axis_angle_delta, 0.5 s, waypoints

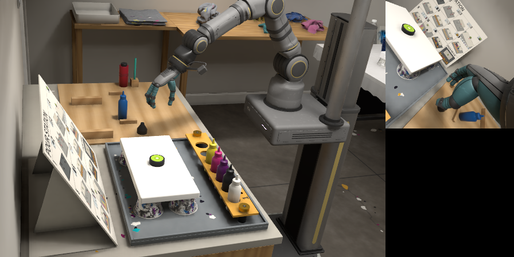R 577 174 146, 0 1 -100, 97 25 1, 45, tips 13 11 105, 18 68 106, 3 68 106. Base. Camera 884 1469 741, -27 -85 -45, -96 26 10

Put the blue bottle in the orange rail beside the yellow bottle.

position: 9.2 -16.1 -0.1; rotation: -0.04 0.02 -1.00 13.4; gripper: 4.5; thumb: 0.0 0.0 0.0; index: 0.0 0.0 0.0; middle: 0.0 0.0 0.0
base: 0.0 0.0 0.0
